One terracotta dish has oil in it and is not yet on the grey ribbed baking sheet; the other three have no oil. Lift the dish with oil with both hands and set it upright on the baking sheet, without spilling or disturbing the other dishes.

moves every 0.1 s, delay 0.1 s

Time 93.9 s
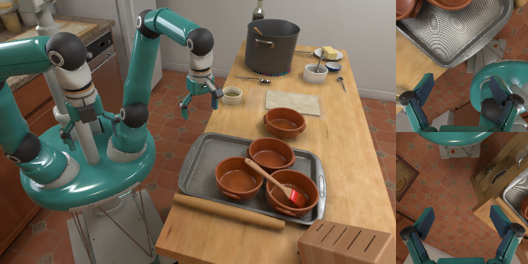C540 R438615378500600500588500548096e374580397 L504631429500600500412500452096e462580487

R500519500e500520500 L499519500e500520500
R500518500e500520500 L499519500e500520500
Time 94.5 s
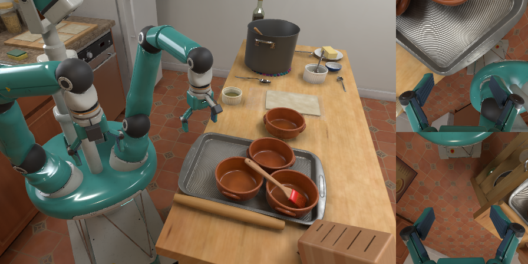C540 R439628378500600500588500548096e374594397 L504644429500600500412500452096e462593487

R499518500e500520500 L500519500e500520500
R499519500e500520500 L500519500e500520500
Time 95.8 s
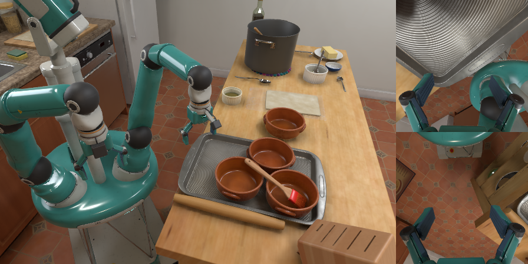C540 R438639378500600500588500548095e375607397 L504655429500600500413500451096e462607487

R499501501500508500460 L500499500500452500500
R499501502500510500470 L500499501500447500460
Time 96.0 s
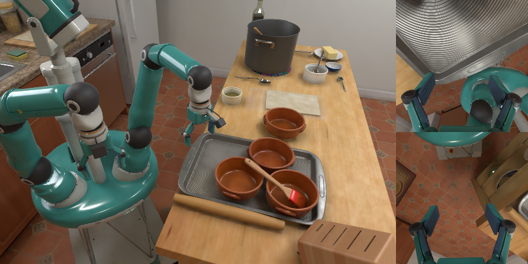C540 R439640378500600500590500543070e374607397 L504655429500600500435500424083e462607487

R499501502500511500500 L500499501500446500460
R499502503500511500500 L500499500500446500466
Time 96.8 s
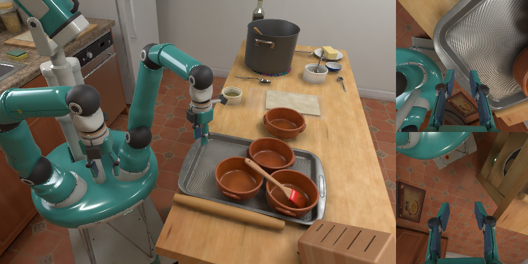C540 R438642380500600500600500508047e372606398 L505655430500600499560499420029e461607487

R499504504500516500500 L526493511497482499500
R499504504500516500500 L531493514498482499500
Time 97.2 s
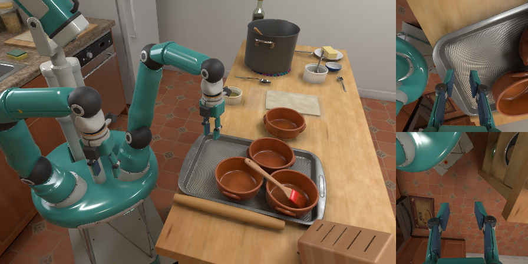C540 R437645382500600500599500484047e370606398 L516653434502600495580495440029e462606485

R499504505500516500500 L541493518498481498500
R499504504500515500500 L543494519498481498500
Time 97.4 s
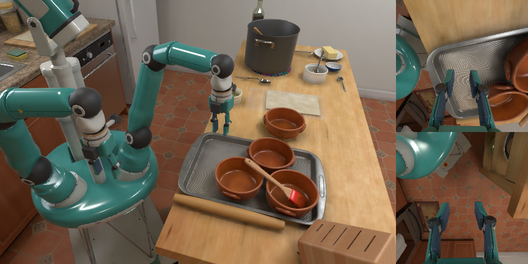C540 R437646383500600500595500468047e369606399 L526651439504600493589494455029e466607481

R499504504500515500500 L544495520498482498500
R499504504500515500500 L544496520498482498500
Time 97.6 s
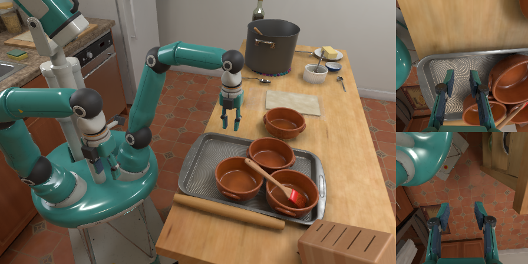C540 R437647384500600500591500458047e369605399 L536650443506599492595492469029e471608478

R499503504500515500500 L543497519498482499500
R499503504500514500500 L541497518498482499500
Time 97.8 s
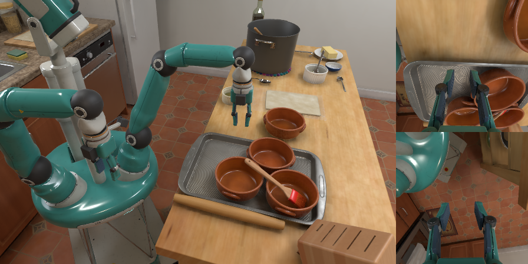C540 R437649385500600500585500447047e368605399 L546649448508599491598491483029e478611475

R499503503500513500500 L539499516498482498500
R499502503500512500500 L535500515498482498500
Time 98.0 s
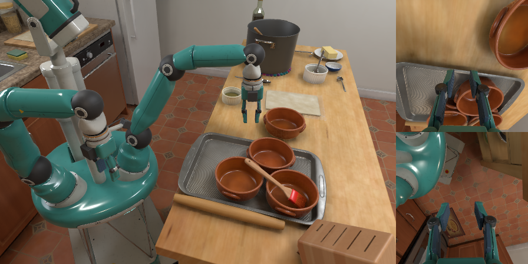C540 R437649385500600500579500439047e368605400 L555649451509599490599490497029e484614473

R499501503500511499500 L530500514498481498500
R500501502500510500500 L526500511498482499500
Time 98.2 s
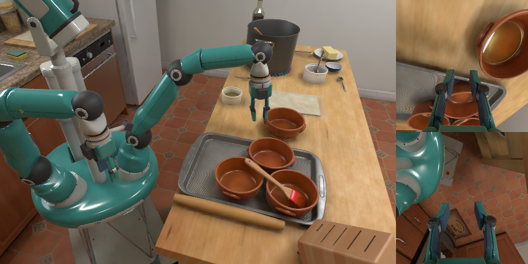C540 R437650386500600500573500432047e367605400 L562649455512599490599490511029e490618472

R499501501500509500500 L518499508499485499500
R500500501500508500500 L512500505499489499500
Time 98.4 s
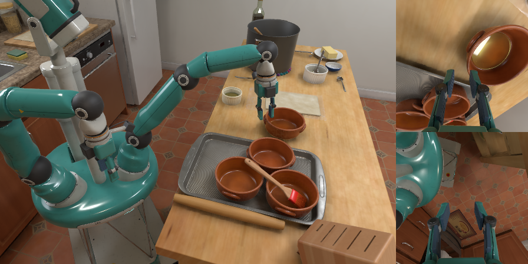C540 R436650386500600500568500426047e367605400 L567649457513599490596489524029e495622471

R499499501500506500500 L505499503499494499500
L502498501
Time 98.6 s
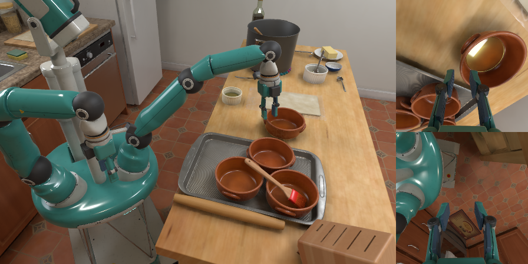C540 R436651387500600500563500423047e367605400 L569649458514598490594489531029e496623470

hold
hold
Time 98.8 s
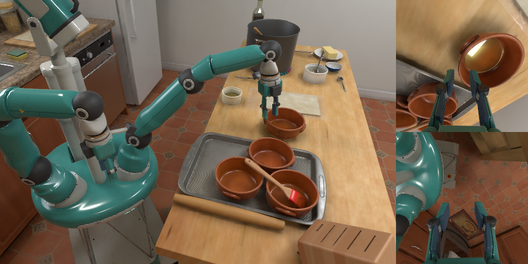C540 R436651387500600500562500422047e367605400 L569649458515598490594489532029e496623470

hold
hold
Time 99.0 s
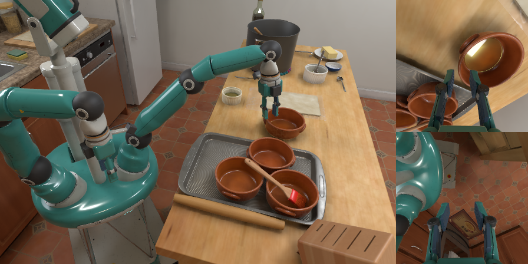C540 R436651387500600500562500422047e367605400 L569649458515598490594489532029e496623470

hold
R500498500 L500498501
L500498501500499500500
hold
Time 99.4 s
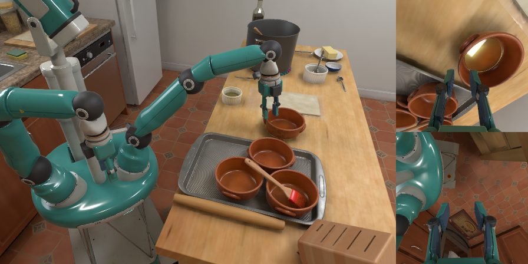C540 R436650386500600500562500422047e367605400 L569649458515598490594489532029e496623470

hold
L500504499
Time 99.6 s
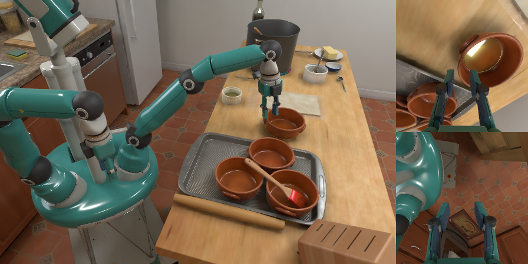C540 R436650386500600500562500422047e367605400 L569649458515598490594489532029e496623470

L500510499
L501515499
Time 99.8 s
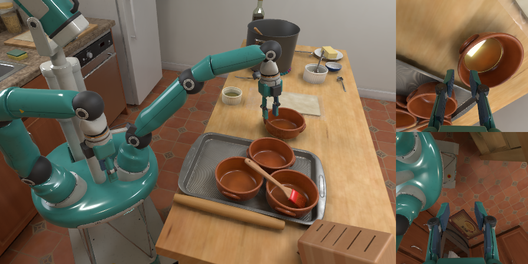C540 R436650386500600500562500422047e367605400 L569651457515598490594489532029e495622471

L502518499
L503517498500501500500
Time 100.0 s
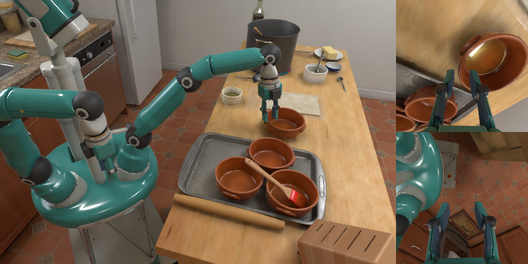C540 R436650387500600500562500422047e367605400 L570655457515598490594489532029e494621472

L503514499
L502510499
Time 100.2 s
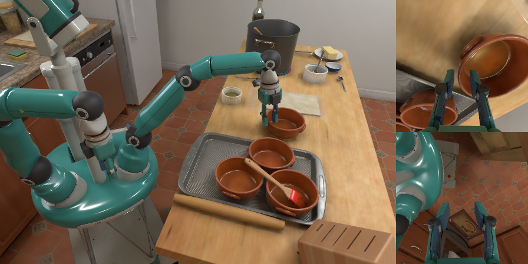C540 R436650386500600500562500422047e367605400 L571659457515598490594489532029e493620472

L501506500
L500502500
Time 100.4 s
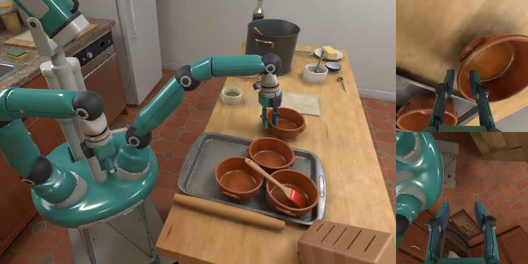C540 R437650387500600500562500422047e367605400 L571661456515598490594489531029e493620472

hold
hold
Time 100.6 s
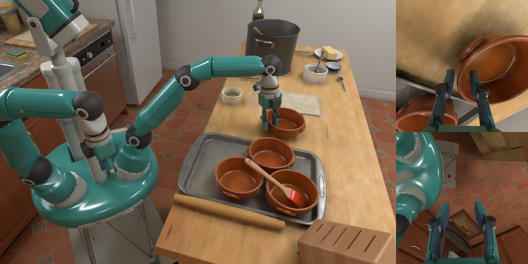C540 R436650387500600500562500422047e367605400 L571661456515598490594489532029e493620472

L500499500500500500471
hold
hold
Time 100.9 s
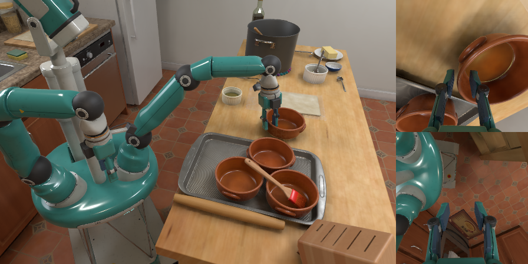C540 R436650387500600500562500422047e367605400 L571661456515598490594489532029e493620472

hold
hold
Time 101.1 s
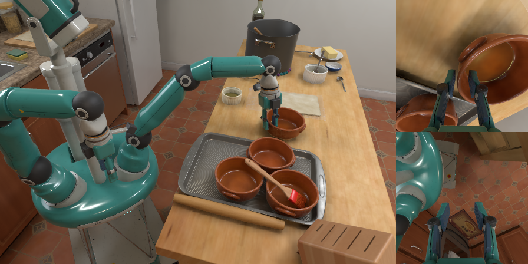C540 R436650386500600500562500422047e367605400 L571661456515598490594489532015e493620472

hold
hold
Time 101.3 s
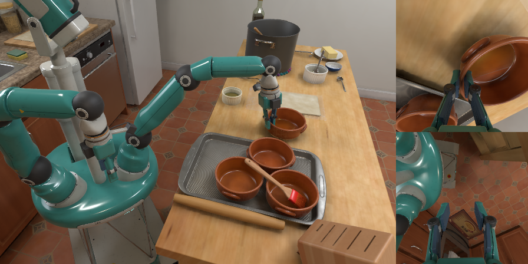C540 R437650387500600500562500422047e367605400 L571662456515598490594489532007e493620472

hold
hold
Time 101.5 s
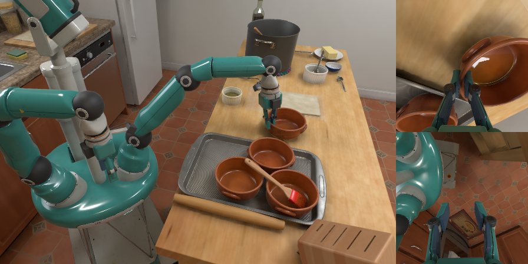C540 R437650387500600500562500422047e367605400 L571662456514599490594490532007e494621472

hold
R499502505502501500500 L494499502500501499500
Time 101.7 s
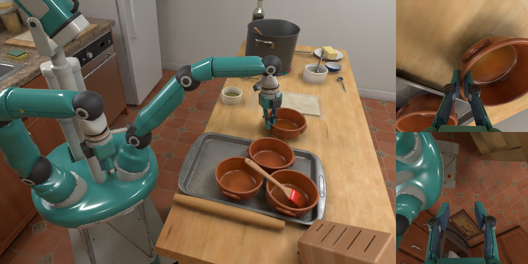C540 R437650387500600500562500422047e367605400 L571662456514599490594490532006e494621472

R499506510503502500500 L488499505500504499500
R499511517506505499500 L479500509500508499500
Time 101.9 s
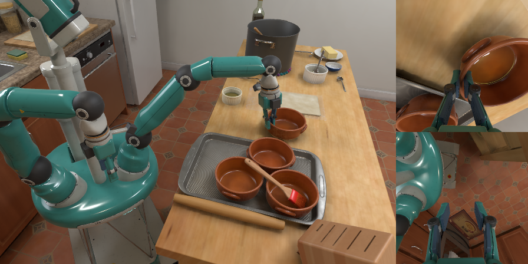C540 R436652388500600502562501421047e367605400 L570662457515598490595489530006e491618474

R500514525509508499500 L472500512500511500500
R500515530512510499500 L467500515501515500500
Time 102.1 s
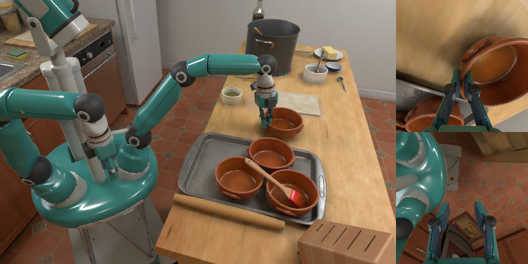C540 R436654391501600505559504420047e366605400 L566662458515598489596488525006e488616475

R502515534514511499500 L467500516501517500500
R504513534514511499500 L469499516500517501500
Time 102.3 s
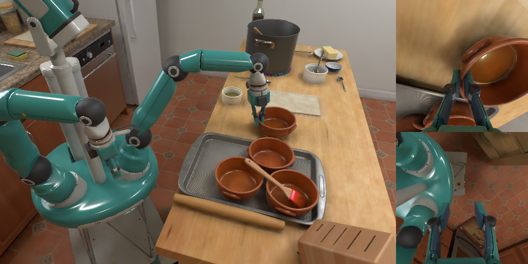C540 R437658399502599516551513415047e364604400 L558662462513598487599488511006e477611479

R505510533514511499500 L472499516500518501500
R507507532515512499500 L476500516501518500500
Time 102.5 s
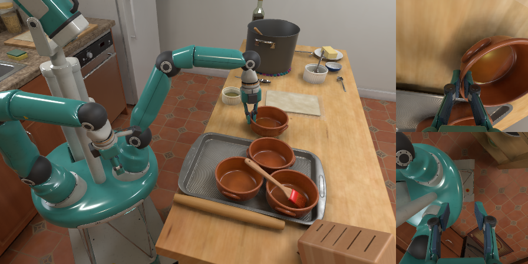C540 R438661406505596526544521413047e364604401 L551662466511598485599489497006e472609480

R508505531515512499500 L477500515501517500500
R509503529515512499500 L478499515500517500500
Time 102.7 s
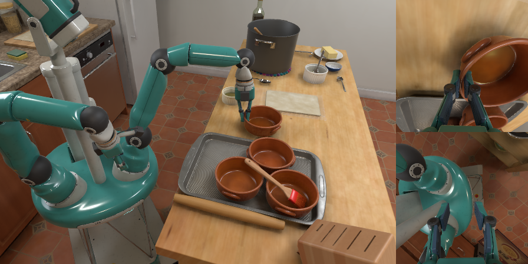C540 R439663413508593536536531412047e364604401 L546662469509598484598488483006e468607481

R510501528515512499500 L480499515500518500500
R511500526515512498500 L481499515501518500500
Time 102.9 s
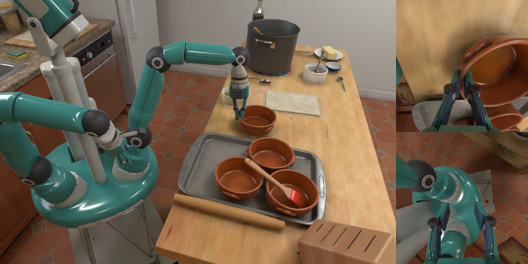C540 R441664420512588545528540413047e363604401 L541662472507598483595488470006e465606481

R512499524515511498500 L482499514500517500500
R513497523514511499500 L483499514500517500500
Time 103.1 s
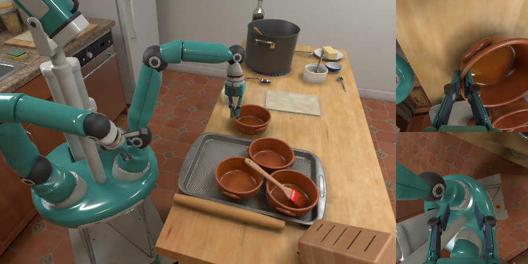C540 R444664425518583553521550416047e363604401 L537662475504598483590489457006e462606481

R514496522514512499500 L484499513500518500500
R514495520515512498500 L485499512500518500500
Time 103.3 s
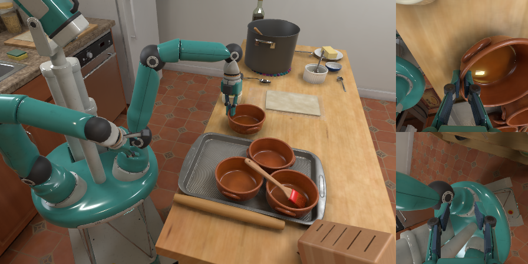C540 R447664430523577560515558420047e364604401 L534662478502598482583489445006e461605481

R515494517515512498500 L485499512500518500500
R515494515515512499500 L486499512500518500500
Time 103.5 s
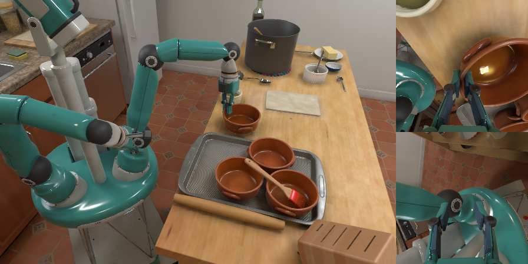C540 R449663434528571565510565424047e364604401 L531662480500598482577489437006e460605481

R516494514514512499500 L486499511500517500500
R516493512514512498500 L486499510500517500500
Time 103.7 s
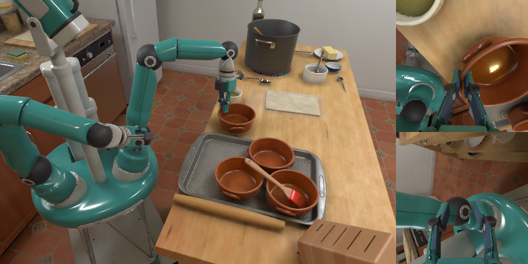C540 R453662437534563569503573432047e364604401 L528662483497598482567489426006e459605480

R516493510515511498500 L486499510500518500500
R517494507515512499500 L485499510500518500500
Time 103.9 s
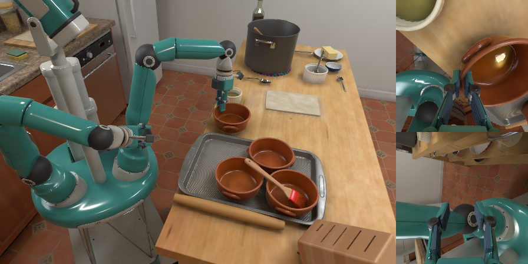C540 R457661440543553573497581442047e365604401 L524662486494598483554489416006e457604479

R517494505514512499500 L485499509500518500500
R515494504514512499500 L484499508500518500500
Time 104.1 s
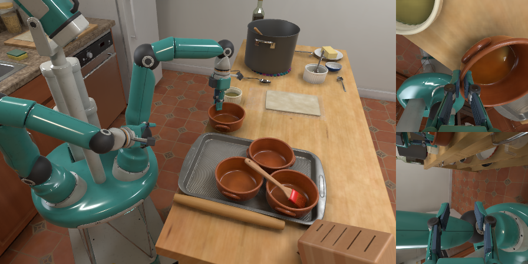C540 R461660442550545574493587452047e367605401 L521662488492598485541489410006e456604479

R515495503514511499500 L483499507499517500500
R516497501514511499500 L481499504499517500500
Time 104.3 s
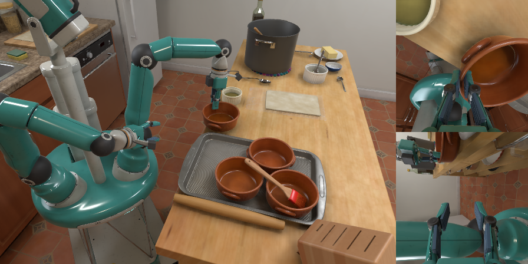C540 R464659442555539574490591460047e367605401 L518662489491599486531489406006e455603478

R515499499513511498500 L480499501499516500500
R511501498511510499500 L481499498500514501500
